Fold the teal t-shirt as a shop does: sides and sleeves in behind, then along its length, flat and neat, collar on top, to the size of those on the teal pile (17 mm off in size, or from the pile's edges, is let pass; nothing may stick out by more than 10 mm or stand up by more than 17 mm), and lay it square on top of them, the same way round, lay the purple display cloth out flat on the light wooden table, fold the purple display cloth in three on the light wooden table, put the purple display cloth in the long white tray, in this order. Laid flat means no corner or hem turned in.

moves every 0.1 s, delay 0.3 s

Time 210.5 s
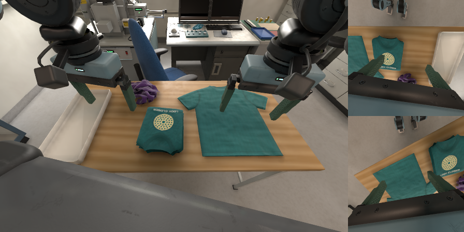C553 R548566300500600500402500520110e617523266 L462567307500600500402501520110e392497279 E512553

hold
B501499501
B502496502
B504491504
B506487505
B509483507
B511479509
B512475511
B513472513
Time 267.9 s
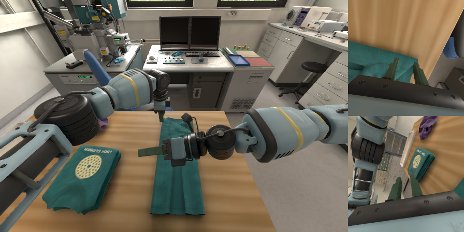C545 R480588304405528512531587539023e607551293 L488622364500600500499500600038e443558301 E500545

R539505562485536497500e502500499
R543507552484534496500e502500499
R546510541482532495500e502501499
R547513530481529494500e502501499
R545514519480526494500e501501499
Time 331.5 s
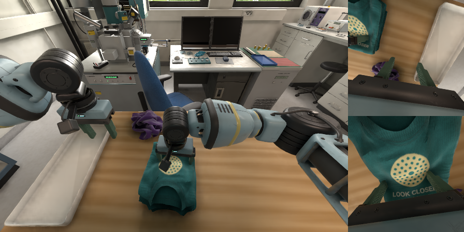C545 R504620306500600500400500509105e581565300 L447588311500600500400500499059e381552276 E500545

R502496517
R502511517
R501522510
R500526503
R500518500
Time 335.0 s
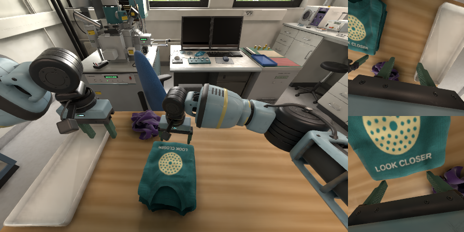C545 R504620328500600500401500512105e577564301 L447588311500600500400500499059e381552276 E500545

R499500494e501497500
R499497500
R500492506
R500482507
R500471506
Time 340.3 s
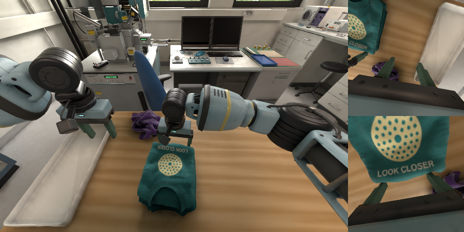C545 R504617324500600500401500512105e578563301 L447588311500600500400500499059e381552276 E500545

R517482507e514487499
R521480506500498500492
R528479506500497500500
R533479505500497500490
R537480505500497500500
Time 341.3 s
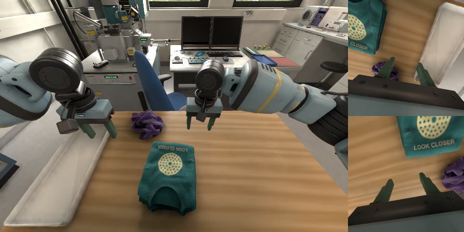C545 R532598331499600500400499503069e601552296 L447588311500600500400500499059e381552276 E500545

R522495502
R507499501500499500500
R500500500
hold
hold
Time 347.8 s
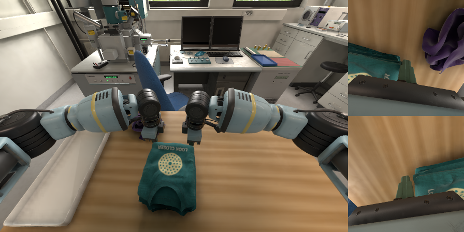C545 R522622326500600500490500401000e594564297 L483623328500600500511500599000e413565295 E500545

R499501494 L500501497
R499501493 L500501496
R499501492 L500501496
R499502492 L499501496
R500502494 L499501497
R500501495 L500501498
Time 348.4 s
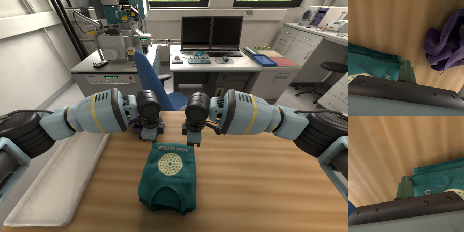C545 R521622324500600500490500401000e594565297 L483623327500600500511500599000e412566295 E500545

hold
L500500499
hold
hold
hold
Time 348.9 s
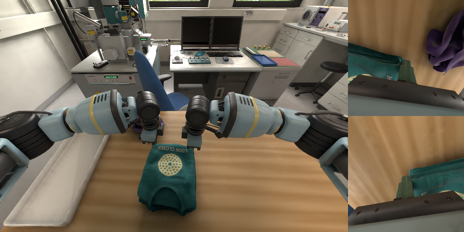C545 R521623321500600500490500401000e595565297 L483623325500600500511500599000e412566295 E500545

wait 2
R500500502e499495501 L501500502
R500500505e499496501 L501499504
R501499507 L501499506
R501499508 L500499506
R501498508 L500499506
R500499507 L500499505
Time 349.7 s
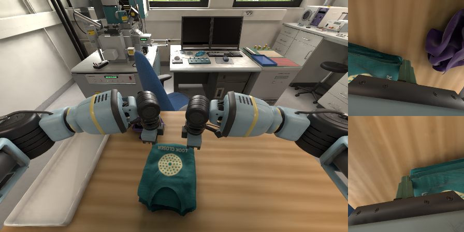C545 R521623322500600500490500401000e594564297 L483623326500600500511500599000e413566295 E500545

hold
hold
hold
R501496500 L500496500
R501492501 L500492501500499500500
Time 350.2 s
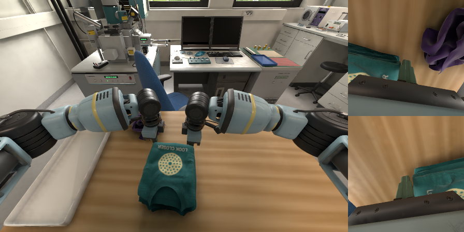C545 R521623325500600500490500401000e594564297 L483623329500600500511500599000e413566295 E500545

R501488501 L499489501
R501488500 L498488500500499500500
R501487500 L498487500500498500500
R501486500500499500500 L498486501500497500510
R502485500 L497486501500496500507
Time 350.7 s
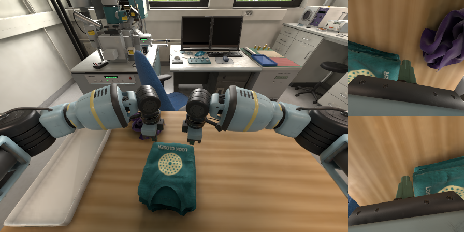C545 R522618326500600500490500401000e594562298 L483619329500600500510500600000e413564296 E500545

R502485500500499500510 L496485501500495500508
R502484499500499500507 L495485501500493500500
R502483499500498500500 L494485501500492500504e496489500
R503484499500498500500 L493486501500491500500
R503485498500498500505 L492486501500490500504
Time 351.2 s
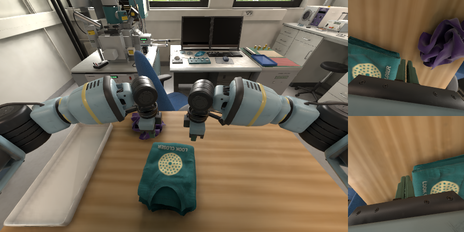C545 R523610326500600500491500400010e595558298 L481611330500600500501500600006e411560296 E500545

R503485498500498500500 L490486502500488500500
R503484498500498500504e504489499 L490487503500487500504
R504485497500498500500 L489488503500486500500
R504486496500498500504 L488489503500485500505
R503488495499498500500 L487490503500484500500
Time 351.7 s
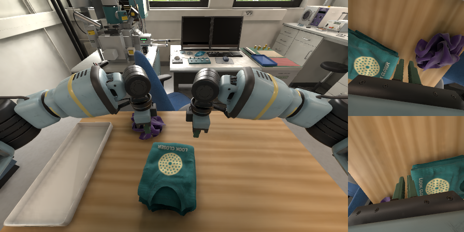C545 R524602325500600500495500400010e597554298 L476603330500600500481500598017e408556295 E500545

R503488496500498500503 L486491503500484500504
R504489496500498500500 L485492504500484500500
R504489495500499500504 L486493504500483500505
R503490495500499500500 L486493504500483500500
R503491495500499500503 L485494504500484500503
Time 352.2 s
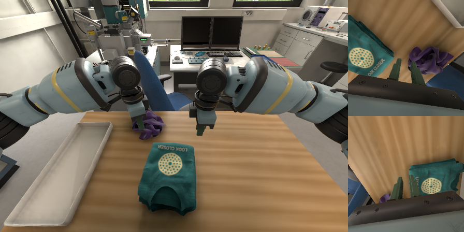C545 R526595322500600500499500400017e599550297 L469598332500600500453500588026e403554293 E500545

R503493494 L485495504500485500500
R502493494500499500503 L486496505499485500504
R502494495 L487497504499486500500
R502495495500500500503 L487498504500487500500e493495496
R502495495 L488498504500488500500
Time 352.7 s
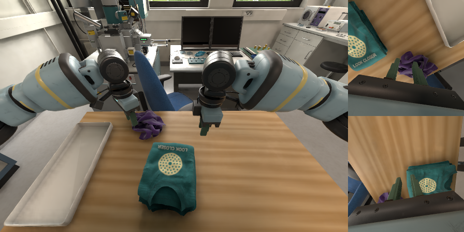C545 R528591320500600500501500400027e601548296 L461595335500600500429500570038e399553290 E500545

R501496496 L490498503500490501500
R501498498 L495499502
L498500501500498500503
L500500500
hold
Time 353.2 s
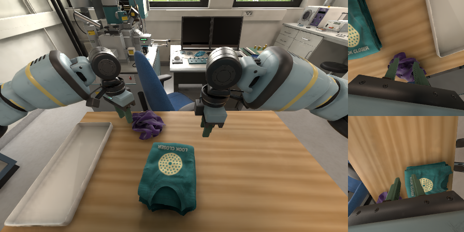C545 R529588317500600501501501400030e602548296 L456594336500600500417500556038e396552289 E500545

hold
hold
R494506489500501500507
R487511478500503500516
R483517470500504500500
R482520468500504500506e491507504
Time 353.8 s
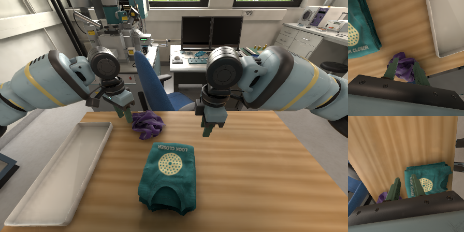C545 R528589316500600500500500400037e602548296 L456594336500600500417500555041e396552289 E500545

R483524469499504500500
R484526471499503500503
R486528475500502500500
R489528480500502500500
R493525486
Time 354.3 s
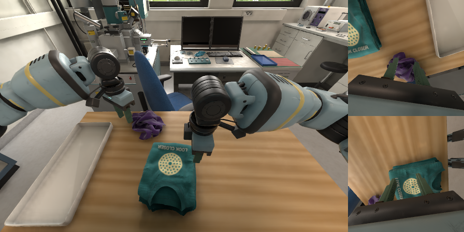C545 R519601300500600500493500400055e596553298 L456595336500600500417500555041e396552289 E500545

R496521491
R498520495
R499520499
R500517500
R500512500
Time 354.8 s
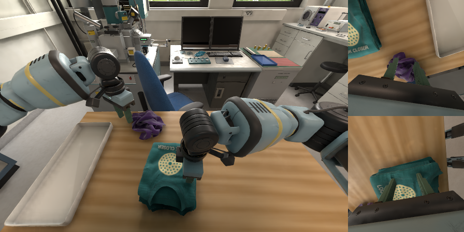C545 R516614293500600500491500400055e593561298 L456595336500600500417500555041e396552289 E500545

R502507500
R503503500
R505500500
R505500500
R505500500
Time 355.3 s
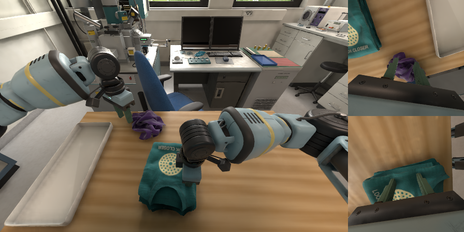C545 R516619293500600500491500400055e594565297 L456595336500600500417500555041e396552289 E500545

R504499499
R503494499e503493501
R501487501
R502479503
R504474506500500500494
